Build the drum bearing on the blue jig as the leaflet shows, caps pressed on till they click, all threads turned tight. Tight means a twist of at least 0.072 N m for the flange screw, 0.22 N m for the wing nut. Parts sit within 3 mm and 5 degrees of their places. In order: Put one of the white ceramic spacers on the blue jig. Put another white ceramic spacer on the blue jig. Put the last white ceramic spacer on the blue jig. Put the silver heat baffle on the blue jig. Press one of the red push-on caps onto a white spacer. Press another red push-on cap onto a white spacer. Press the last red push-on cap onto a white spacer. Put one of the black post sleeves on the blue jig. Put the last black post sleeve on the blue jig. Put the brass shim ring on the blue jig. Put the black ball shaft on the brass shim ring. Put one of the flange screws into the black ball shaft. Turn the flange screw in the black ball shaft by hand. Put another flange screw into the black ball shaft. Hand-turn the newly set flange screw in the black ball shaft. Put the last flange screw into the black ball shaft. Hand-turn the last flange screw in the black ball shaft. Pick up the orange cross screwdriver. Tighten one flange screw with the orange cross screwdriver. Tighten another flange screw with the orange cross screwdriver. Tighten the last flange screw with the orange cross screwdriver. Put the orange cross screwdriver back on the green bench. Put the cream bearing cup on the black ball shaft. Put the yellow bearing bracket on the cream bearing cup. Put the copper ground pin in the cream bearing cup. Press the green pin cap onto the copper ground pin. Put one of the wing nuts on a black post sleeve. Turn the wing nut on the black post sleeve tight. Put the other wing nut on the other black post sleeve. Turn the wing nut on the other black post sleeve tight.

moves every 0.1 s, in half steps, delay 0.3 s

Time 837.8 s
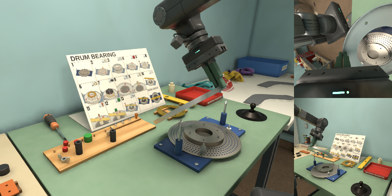C521 R556545383545579458441561553002e566449336

R512518512
R501516504
hold
hold
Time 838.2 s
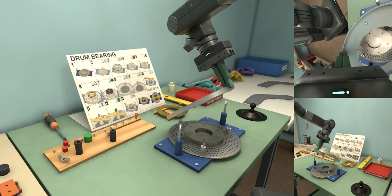C521 R566549394542580457444561557002e566452346

R500498498
hold
hold
hold
R501498496
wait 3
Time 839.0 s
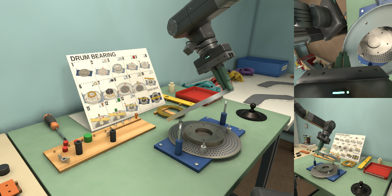C521 R565551394542580457444560557002e565452347

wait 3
R503508493505502505500
R509522487509502508500
R516534483510502510500
R519544477514502513500
R521546474517500518500
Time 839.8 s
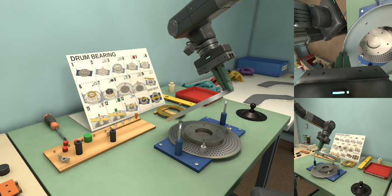C521 R566552394541581458444559558002e566452347

R521544474519500518500
R521546477519500518500
R518548481519500518500
R516552483519500518500
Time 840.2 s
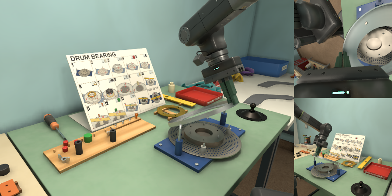C521 R570561390533588465439548564002e570450342

R513554484519500518500
R509550487517500516500
R506544491516500513500
R503536494512500512500
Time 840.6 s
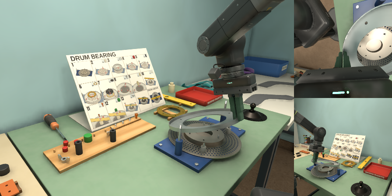C521 R573573386519596480434528569002e574448337

R503526496508500510500
R502512498
R500502498502500500500
hold
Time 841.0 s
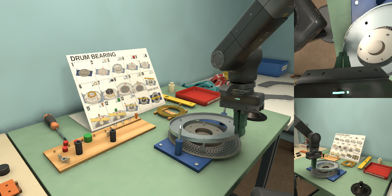C521 R575583384508599491431512572002e575448338

hold
hold
hold
hold
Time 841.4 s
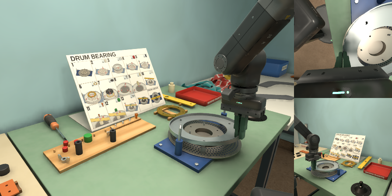C521 R575585384506600493431509572002e575448339

hold
R500500500
R500504498
R500506498502500502500
R500508498504500503500
R500508498504500503500
R500508498504500503500
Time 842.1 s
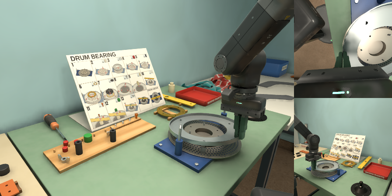C521 R575585384506600494431509572002e575448340

R500510498506500503500
R500510498505500505500
R500510498503500505500
R500510498504500503500
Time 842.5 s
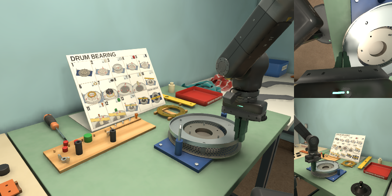C521 R575588384504600496431505572002e575449341

R500510498504500503500
R500506498504500503500
hold
hold
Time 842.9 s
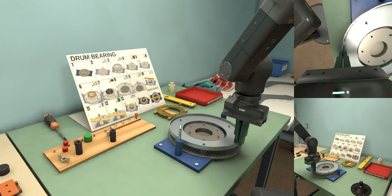C521 R575590384501600500431501572002e575449342

hold
R500500498498500500500
R500500498498500498511
hold
hold
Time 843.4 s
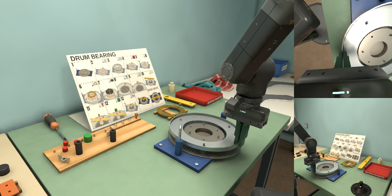C521 R575591384499600501431499572002e575449342

hold
R498496498
R492474498
R478448500
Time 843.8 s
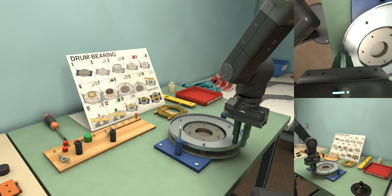C521 R575591384500600500431500572013e574449343

R447436500500498500500
R416434504500498500510
R397446507500498500500
R387460507
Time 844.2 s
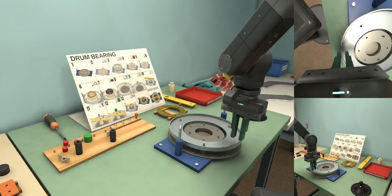C521 R572583384500600500431500572013e576447336

R383470506498498502500
R381478506498496502500
R378484507
R376488507
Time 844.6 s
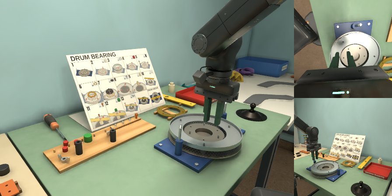C521 R549573386501600501430500571023e575446328

R376494507500498502500
R376498507
R378500507500498502500
R379504505500496500500
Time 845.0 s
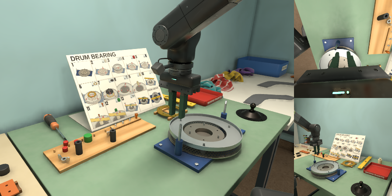C521 R522569387501600500428500570023e565448331

R379508505
R378510507500498502500
R380512508
R383518506500498502500
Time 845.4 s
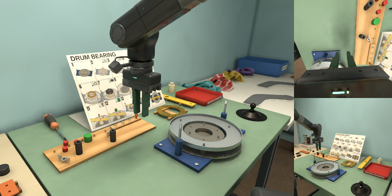C521 R496569389501600500427501568023e549454336

R383524506502496502500
R387530507
R399538505
R418546505500498502500
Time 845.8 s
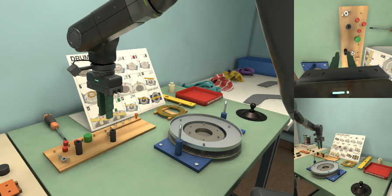C521 R469573391501600500426501567023e532464340

R449544502
R479536502
R496524499
R500516498
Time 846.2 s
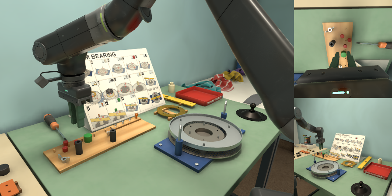C521 R448582392501600500425501566023e516478344

hold
hold
hold
hold
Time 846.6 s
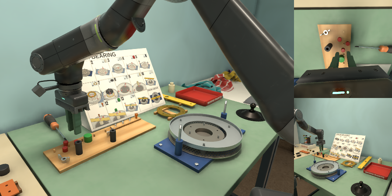C521 R447587392500600500425500566023e512482345

hold
R502498500
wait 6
R504520499
R504542499
R502548500
R500540500500500500476
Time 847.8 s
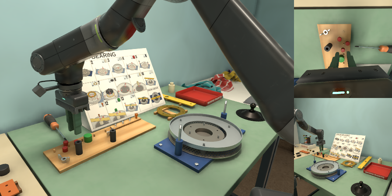C521 R447587392500600500425500566023e512482345

R502522498
R502506498
hold
hold
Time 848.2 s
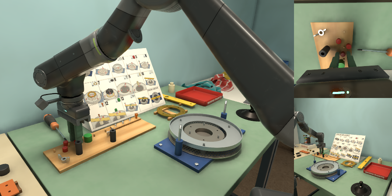C521 R447597392500600500425500566023e509486346

hold
R502494498
R508470502500498500500
R519442506500492500500
R550426516500476500500
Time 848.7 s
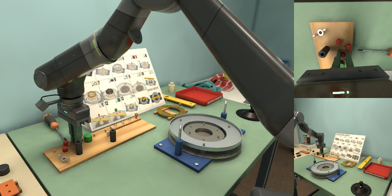C521 R447597392500600500425500566014e509486347

R581426526500462500500
R601438534500454500500
R613454538500448498500
R616470541500444498500
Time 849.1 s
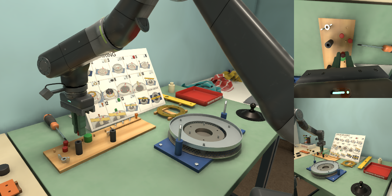C521 R452587394500600500419500559014e515479346

R618478541500444498500
R621486539500444498500
R621492539500444500500
R621498539500444500500
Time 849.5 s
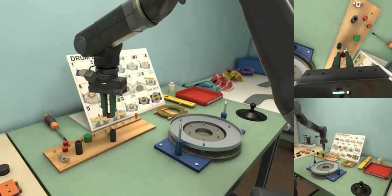C521 R476576402500600500403500524014e531467347

R620504541500442498500
R620510541500442498500
R617516539500444498500
R609522535500448498500
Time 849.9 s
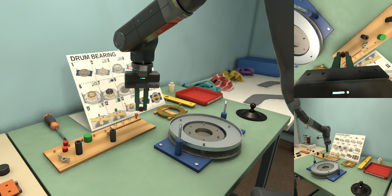C521 R502575412499600500402499481014e545461350

R594530530502456500500
R563534520502470500500
R535532511500484498500
R514524503500492498500
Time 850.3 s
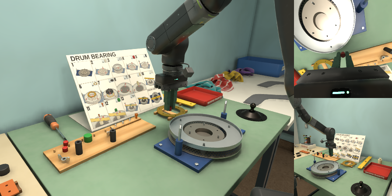C521 R527578420500600499418500443014e555459356

R504516499
R500508498
hold
hold
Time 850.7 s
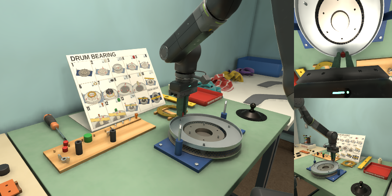C521 R537585424500600500428500431014e556461361

hold
hold
hold
R501498496
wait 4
R500498498
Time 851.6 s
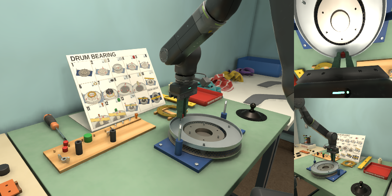C521 R537586424500600500428500430014e556462362

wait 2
R500500498
R500502498
R500504498
R500506498
R500508498
R500510498
R500510498
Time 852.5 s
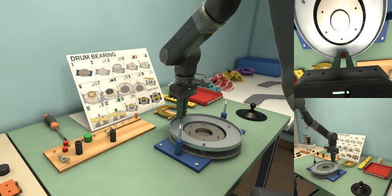C521 R537587424500600500428500430014e556462362

R500510498
R500508498
R500510498
R500512498
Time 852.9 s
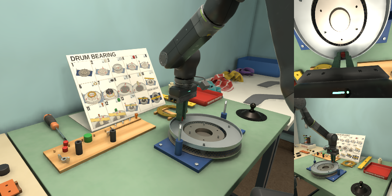C521 R537590424500600500428500430014e555463363

hold
hold
R500506498
R500500498500500500510
R500500498500500500507
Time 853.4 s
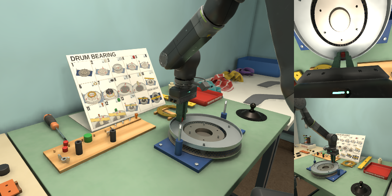C521 R537590424500600500428500430014e555463364

hold
hold
hold
hold
R500494498
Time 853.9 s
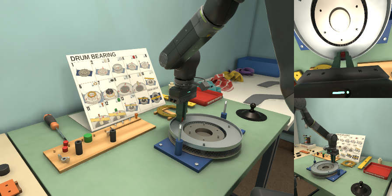C521 R537590424500600500428500430014e555463363

R499472496
R491450494500502500500
R463440481500506500500
R431444466500510500503
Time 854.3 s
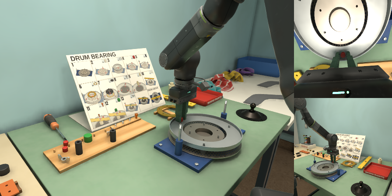C521 R537590424500600500428500430021e555463363

R408456458500512500500
R397470454500514500500
R389482450500514500500
R388486448500514502500
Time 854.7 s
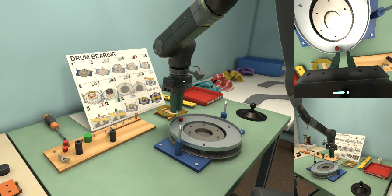C521 R528579420500600500425500433021e555459355

R388492448500514502500
R389496450500516500500
R389500450500516500500
R390504448500514502500
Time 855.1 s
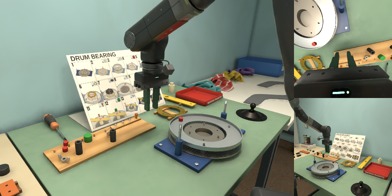C521 R504574410500600500419500442024e546459349

R390508448500514502500
R389510450500514502500
R389516450500514502500
R391520451500514502500
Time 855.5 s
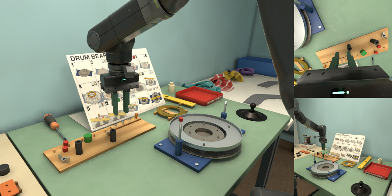C521 R480574399501600500412501452024e534464345

R403526455500514502500
R418532462500512502500
R446532475
R472530486500504502500
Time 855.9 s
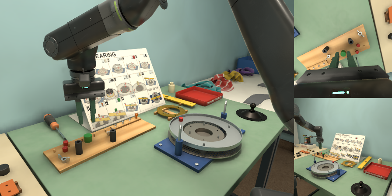C521 R455577388501600500408501462024e520473341

R491522494
R498516498
hold
hold
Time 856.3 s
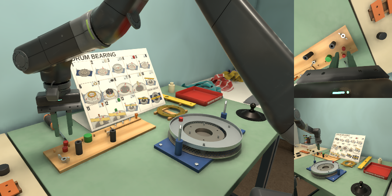C521 R442585382500600500405500468024e511481339

hold
hold
hold
hold
R504500501
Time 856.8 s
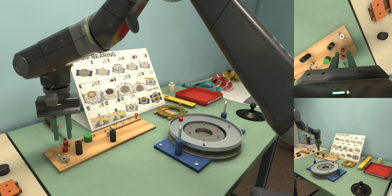C521 R441587382500600500405500468024e510482340

hold
hold
R500498498
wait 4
R502520500
R502540500
R502548498
R500540498500500500475
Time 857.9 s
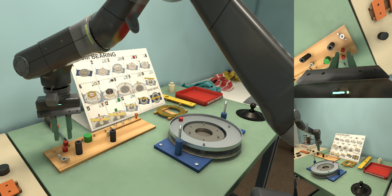C521 R441587382500600500405500468024e510482340

R500522498
hold
hold
hold
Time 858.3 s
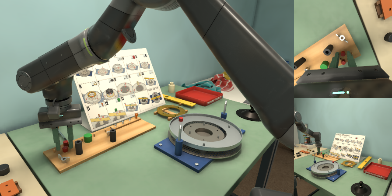C521 R441596382500600500405500468024e507486341

hold
R502494500
R504472499
R510444500
R535422499500506500500
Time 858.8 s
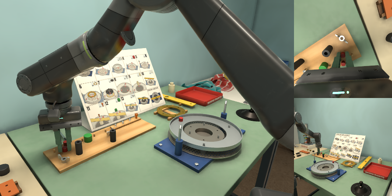C521 R441597382500600500405500468014e506487341

R564412498500510500500
R590420499500514500500
R604434500500518498500
R612450499500518498500
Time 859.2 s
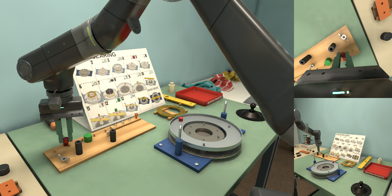C521 R444587382500600500405500469014e512480340

R616460498500518498500
R620468499500520498500
R622474499500520498500
R622480499498520500500
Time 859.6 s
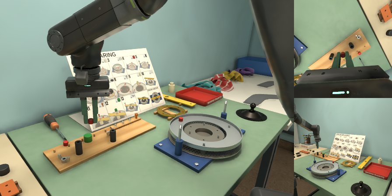C521 R466572382499600500402499481014e530464336

R623486497498520500500
R623494497500520498500
R624500499500520498500
R624506499500520498500
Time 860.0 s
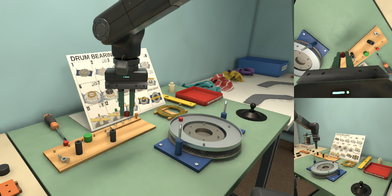C521 R492566382499600500400499496014e549453332

R622514499500520498500
R618528498500520498500
R610542499500520498500
R590556499500516498500
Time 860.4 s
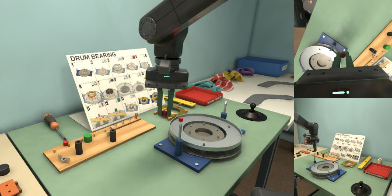C521 R519566382499600500401499511014e565448328

R567566499500510498500
R537560499
R512544500502502500500
R502528498
